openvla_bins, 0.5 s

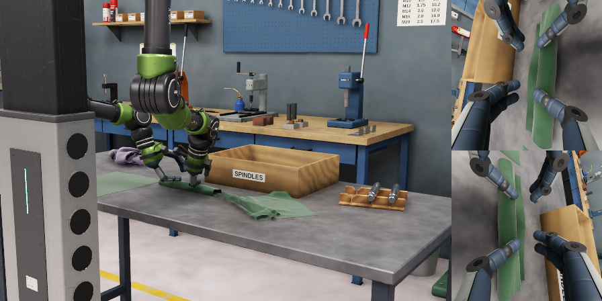R -83 87 1861, 5 47 88, 41 -81 41, 19, tips 0 -17 145, 12 19 146, -12 19 147. L -155 77 1916, 73 56 38, -41 81 -41, 19, tips 0 17 144, 12 -19 147, -12 -20 146. Base. Camera 458, 0 -99 -17

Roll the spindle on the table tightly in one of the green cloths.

143 126 148 128 128 128 52 128 126 128 128 128 128 128 128 128 143 127 148 128 128 128 52 128 130 128 128 128 128 128 128 128 128 128 128
